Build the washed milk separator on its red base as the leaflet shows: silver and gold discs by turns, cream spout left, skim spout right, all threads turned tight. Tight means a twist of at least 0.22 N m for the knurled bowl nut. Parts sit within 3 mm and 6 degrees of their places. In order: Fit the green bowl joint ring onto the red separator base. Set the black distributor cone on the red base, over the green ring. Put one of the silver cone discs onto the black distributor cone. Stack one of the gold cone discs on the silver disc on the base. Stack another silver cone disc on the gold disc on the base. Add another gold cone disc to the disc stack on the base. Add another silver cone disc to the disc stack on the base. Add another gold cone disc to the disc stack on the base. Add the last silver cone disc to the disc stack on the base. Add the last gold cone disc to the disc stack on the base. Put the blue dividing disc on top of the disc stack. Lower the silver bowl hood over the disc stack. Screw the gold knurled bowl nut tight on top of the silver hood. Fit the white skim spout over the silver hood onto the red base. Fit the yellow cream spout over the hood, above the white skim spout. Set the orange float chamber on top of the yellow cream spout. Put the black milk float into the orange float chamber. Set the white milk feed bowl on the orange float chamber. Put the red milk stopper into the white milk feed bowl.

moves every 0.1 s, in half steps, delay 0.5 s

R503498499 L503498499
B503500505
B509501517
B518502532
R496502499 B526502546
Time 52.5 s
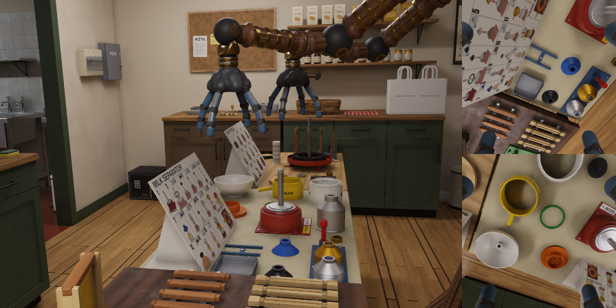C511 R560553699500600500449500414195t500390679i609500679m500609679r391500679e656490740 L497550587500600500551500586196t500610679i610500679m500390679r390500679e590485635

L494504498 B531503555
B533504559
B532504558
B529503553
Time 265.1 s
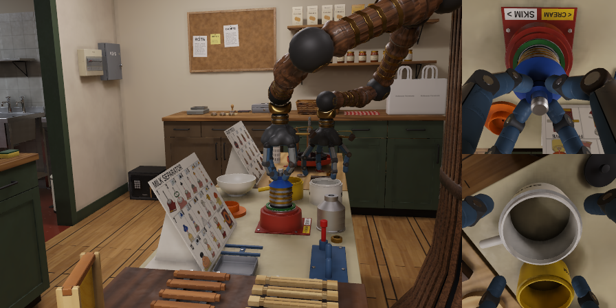C511 R592611693500600500401500485147t500417679i583500679m500584679r417500679e667534765 L539598624500600499555500417030t500525679i525500679m500476679r476500679e549496526

Lt500510500
Lm500493500r493500500
hold
hold
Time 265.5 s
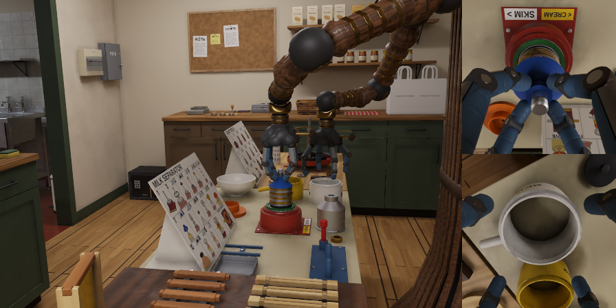C511 R592611693500600500401500485147t500417679i583500679m500584679r417500679e667534765 L539598625500600499555500417038t500530679i529500678m500472679r472500679e549496526

hold
hold
L503488499
L503470499
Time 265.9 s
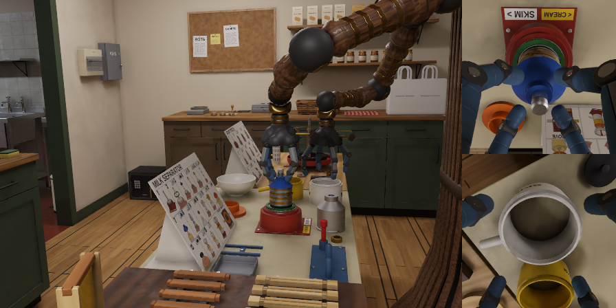C511 R592611693500600500401500485147t500417679i583500679m500584679r417500679e667534765 L539598625500600499555500417059t500539679i540500679m500461679r461500679e549496526

L505452498e491472495
L515440495e491464488
L532450493
L555478490
L574508484
L583528481e515526488
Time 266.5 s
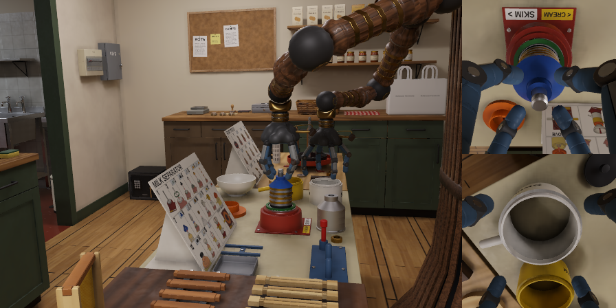C511 R592611693500600500401500485147t500417679i583500679m500584679r417500679e667534765 L539594625500600500555500417059t500539679i540500679m500461679r460500679e548493525

L589536483e515530488
L591538484e517536494
L587538483e519540494
L585538482e519538494
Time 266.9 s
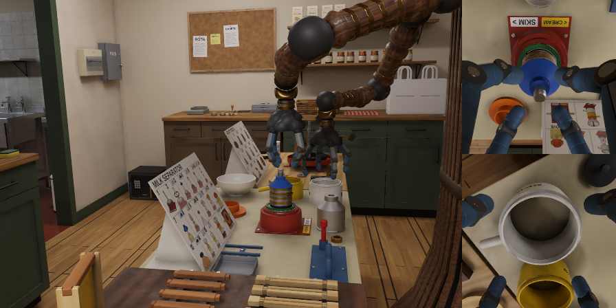C511 R592611693500600500401500485147t500417679i583500679m500584679r417500679e667534765 L546586623500600500555500417059t500539679i540500679m500461679r460500679e548490522

L574532484e516532497
L553522489e511522500
L532512495e506514500
L514504497501498498500e503504499
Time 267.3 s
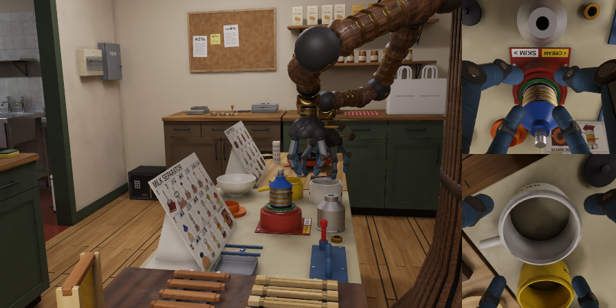C511 R592611693500600500401500485147t500417679i583500679m500584679r417500679e667534765 L567594619500600500555500417059t500539679i540500679m500461679r460500679e553499520

hold
L501498498500500500500
hold
L503510497
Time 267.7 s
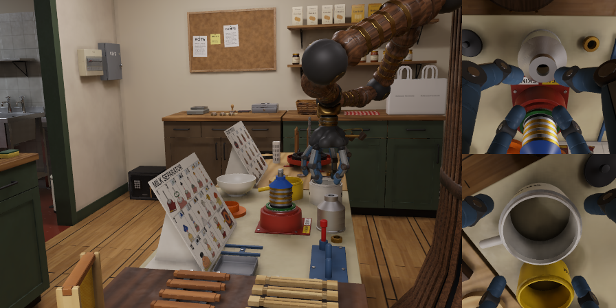C511 R592611693500600500401500485147t500417679i583500679m500584679r417500679e667534765 L580601617500600500555500417059t500539679i540500679m500461679r460500679e556505519

L503528492
L502544490
L499554491
L502550494
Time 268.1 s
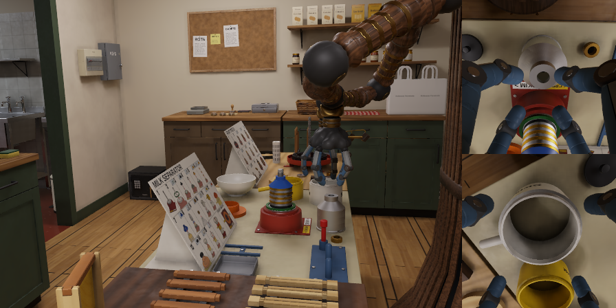C511 R592611693500600500401500485147t500417679i583500679m500584679r417500679e667534765 L581601617500600500556500417059t500539679i540500679m500461679r460500679e556505519

L503538497
L501522498
hold
hold
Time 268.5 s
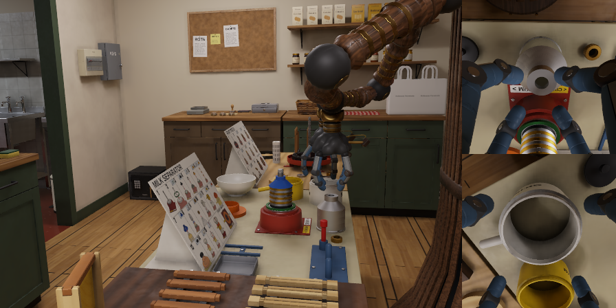C511 R592611693500600500401500485147t500417679i583500679m500584679r417500679e667534765 L581608615500600500556500417059t500539679i540500679m500461679r460500679e558508519

hold
Lt500495500i495500500m500505500r505500500
Lt500489500i489500500m500511500r511500500
Lt500488500i488500500m500512500r512500500
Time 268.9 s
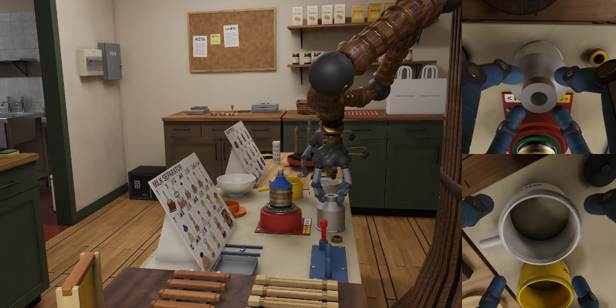C511 R592611693500600500401500485147t500417679i583500679m500584679r417500679e667534765 L581615615500600500556500417059t500539679i540500679m500461679r460500679e560511519

Lt500495500i495500500m500505500r505500500
Lt500497498i494500497m500506497r506500497
Lt500490494i485500492m500516491r515500492
Lt500484491i476500487m500524487r523500487
Lt500484491i477500487m500523487
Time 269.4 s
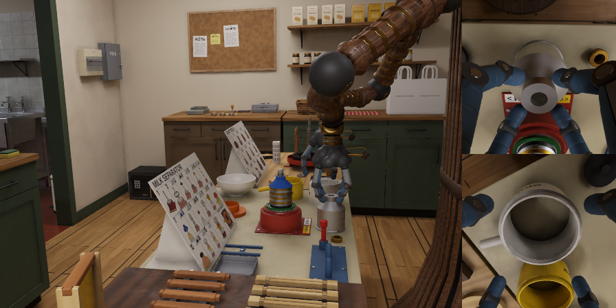C511 R592611693500600500401500485147t500417679i583500679m500584679r417500679e667534765 L581615615500600500556500417045t500532679i533500679m500467679r467500679e560511519

hold
Lt500485492
Li478500488
hold
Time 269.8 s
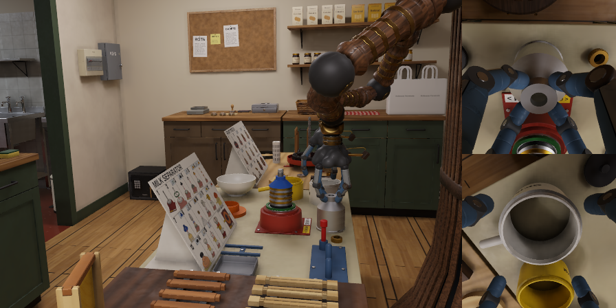C511 R592611693500600500401500485147t500417679i583500679m500584679r417500679e667534765 L581616615500600500556500417040t500530678i530500678m500470678r470500678e560511519

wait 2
L503496499
hold
L502494501
L502490501
L503478499
L501460498
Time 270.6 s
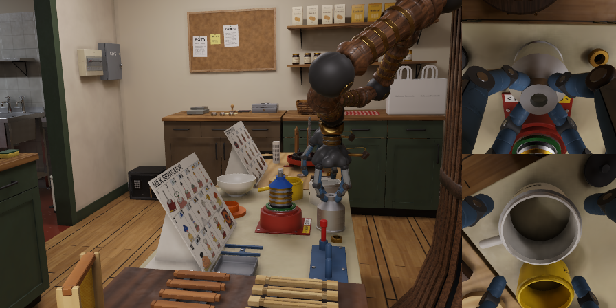C511 R592611693500600500401500485147t500417679i583500679m500584679r417500679e667534765 L581616615500600500556500417039t500529677i529500678m501471678r471500678e560511519

L501436498e484468496
L501414498e479456494
L502400501e479454494
L503396499e481452495
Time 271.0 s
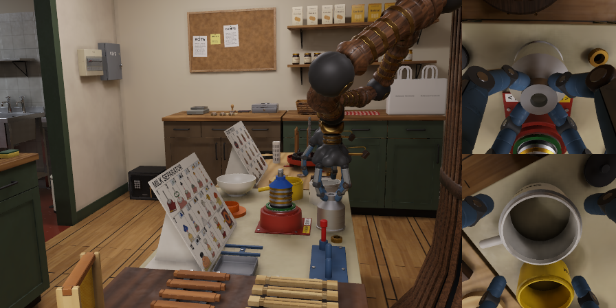C511 R592611693500600500401500485147t500417679i583500679m500584679r417500679e667534765 L581614615500600500556500417039t500529677i529500678m501471678r471500678e559510519

L498394499
L493394502
L477400504
L456410510
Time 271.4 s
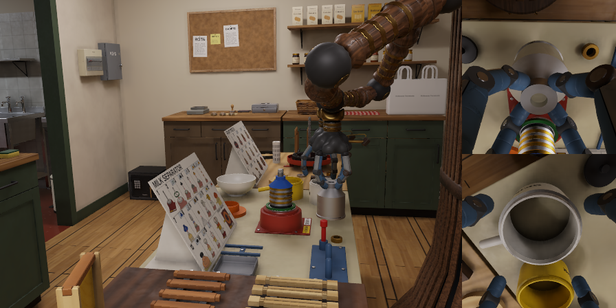C511 R592611693500600500401500485147t500417679i583500679m500584679r417500679e667534765 L581599615500600500556500417039t500529677i529500678m500471678r471500678e556502517

L434426517e479444505
L416446520e482452508
L405464521499500502500e486464510
L401478521e487472512
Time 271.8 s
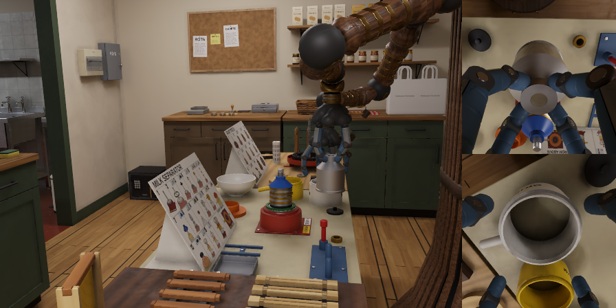C511 R592611693500600500401500485147t500417679i583500679m500584679r417500679e667534765 L580578615500600500556500417038t500529677i529500678m500471678r471500678e553494516

L403486520m499522488r522501488e488480515
L410488520e488482517
L431494515
L459506508
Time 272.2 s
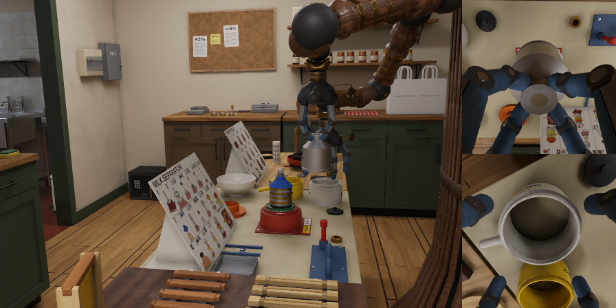C511 R592611693500600500401500485147t500417679i583500679m500584679r417500679e667534765 L564561619500600500556500417039t500529677i529500678m500471678r471500678e548481517

L484512503
L498506499
hold
hold
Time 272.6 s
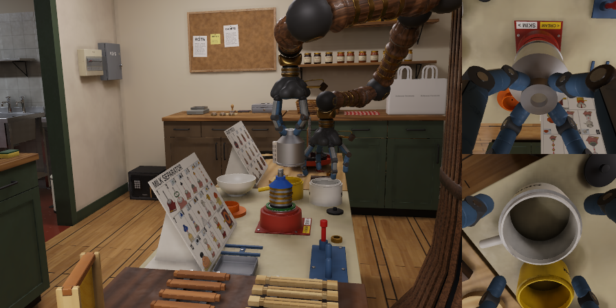C511 R592611693500600500401500485147t500417679i583500679m500584679r417500679e667534765 L543559623500600500556500417039t500529678i529500677m500471678r471500678e546477521

hold
L503514499
L503532497
L503554497
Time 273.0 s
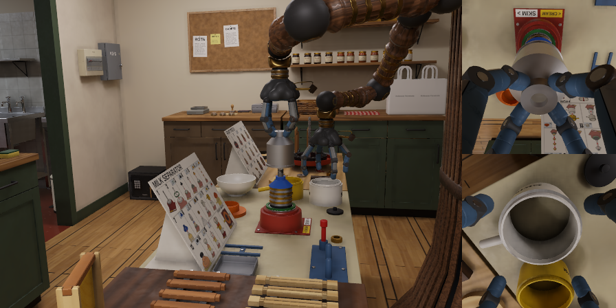C511 R592611693500600500401500485147t500417679i583500679m500584679r417500679e667534765 L539560624500600500555500417039t500529678i529500677m500471678r471500678e546478521

L503570499e506536506
L503566499e506532506
L503554499e506530506
L503552499e507530505
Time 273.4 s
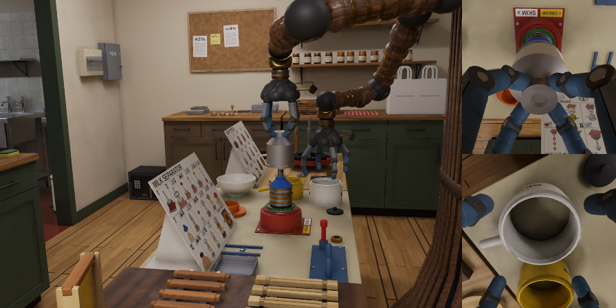C511 R592611693500600500401500485147t500417679i583500679m500584679r417500679e667534765 L539563624500600500555500417039t500529678i529500677m500471678r471500678e546480521

L503554499i478501488m501522488e506530506
L503548499e506526506
L503538499e506524506
L503532499e505518504
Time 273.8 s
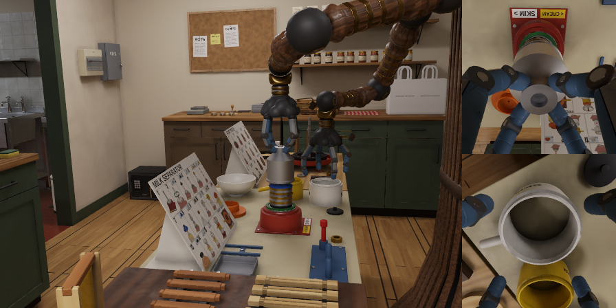C511 R592611693500600500401500485147t500417679i583500679m500584679r417500679e667534765 L539576624500600500555500417039t500529678i529500677m500471678r471500678e547486522

L503530499e503514503
L503524499
L503518499
L503508499
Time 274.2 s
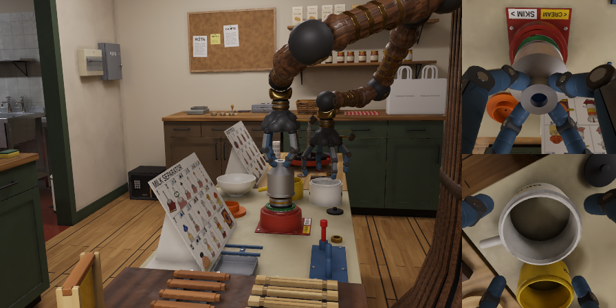C511 R592611693500600500401500485147t500417679i583500679m500584679r417500679e667534765 L539589624500600500556500417039t500529678i529501677m501471677r471500677e549494524

hold
hold
hold
hold
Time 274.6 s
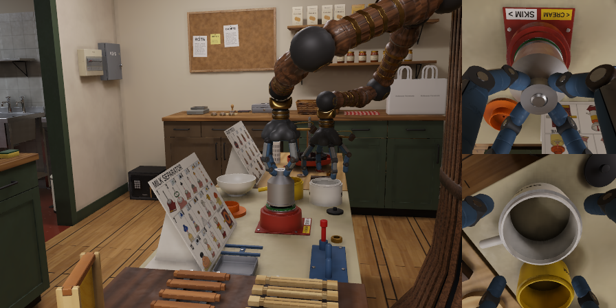C511 R592611693500600500401500485147t500417679i583500679m500584679r417500679e667534765 L539595624499600500555500417039t500529678i529501677m501471677r471500677e550497525

L503498497
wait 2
Lt500489495i483501492m500517492r517501492
Lt500496499i494500498m500506498r506500498
Lt500501500i501500500m500499500r499500500
Lt500501500
Lt500502499i501500499m500499499r499500499
Lt500502499i502500499m500499499r498500499
Lt500504500i504500500m500497500r496500500
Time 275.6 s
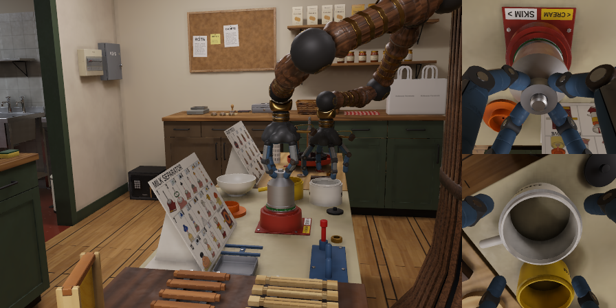C511 R592611693500600500401500485147t500417679i583500679m500584679r417500679e667534765 L539596624499600500555500417039t500529678i529500678m501471678r471500678e550497524

Lm500497500r497500500
hold
Lt500502500i502500500m500498500r498500500
Lt500502501i502500501m500498501r498500501
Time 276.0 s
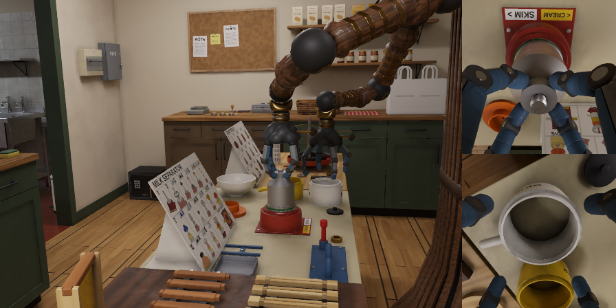C511 R592611693500600500401500485147t500417679i583500679m500584679r417500679e667534765 L539596624499600500556500417044t500531678i531500678m500468678r468500678e550497524

Lt500502501i502500501m500498501r498500501
L503496499i502500501r498500501
L503478499500492500500t500501500m500499500
L503456497500480500500
L506440494502472501500
L516438487500468500500e504484478
L532462471500468500500e513496471
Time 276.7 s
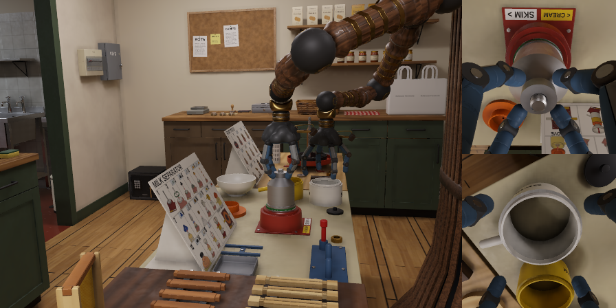C511 R592611693500600500401500485147t500417679i583500679m500584679r417500679e667534765 L539596624499600500555500417054t500537679i536500678m500464679r464500678e550497524

L545496459500468500500e526514458
L552522451500466500500e536530454
L553534449501464498500
L552538451501464498500
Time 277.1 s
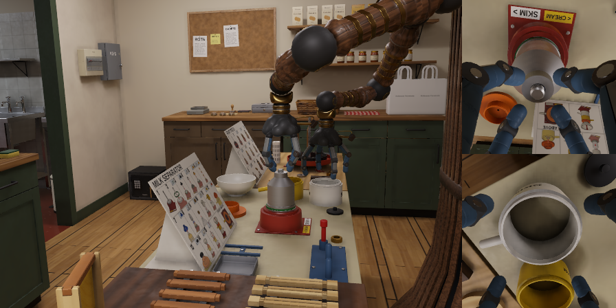C511 R592611693500600500401500485147t500417679i583500679m500584679r417500679e667534765 L540586623499600500568501427055t500538679i537500679m500463679r463500679e551494521

L552538451500464500500
L552538451498464499500
L552540451498464499500e554532458
L552540451500464500500
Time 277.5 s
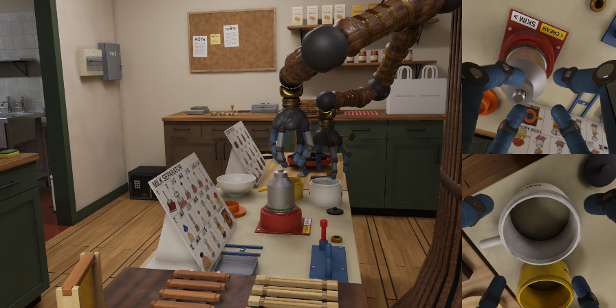C511 R592611693500600500401500485147t500417679i583500679m500584679r417500679e667534765 L550586614499600500585501447055t500538679i537500679m500463679r463500679e559500510

L552538451500464500500
L551540453500464500500
L547546453498464499500
L542554460498464499500
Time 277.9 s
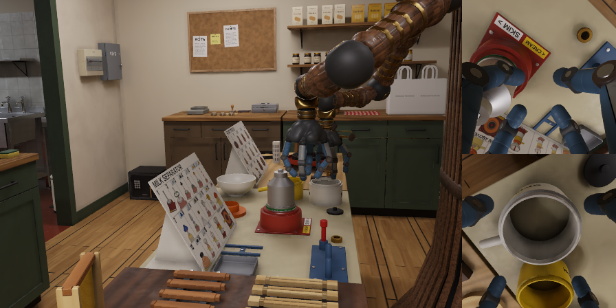C511 R592611693500600500401500485147t500417679i583500679m500584679r417500679e667534765 L561595604500600500596501472055t500538679i537500679m500463679r463500679e571508500

L536562466500464500500
L528568476500466500500
L521570482500466500500e549538499
L512560490500470500500
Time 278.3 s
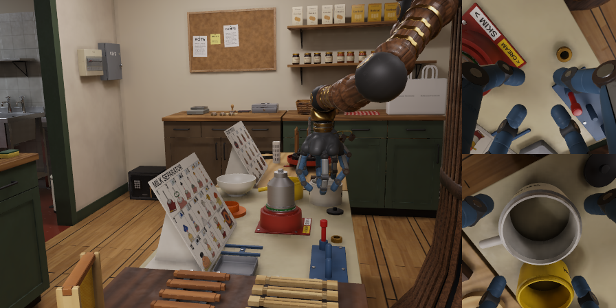C511 R592611693500600500401500485147t500417679i583500679m500584679r417500679e667534765 L570603594499600500600501497055t500538679i537500679m500463679r463500679e583514492

L506546496500478500500
L503524499
L502506501500498500500
hold
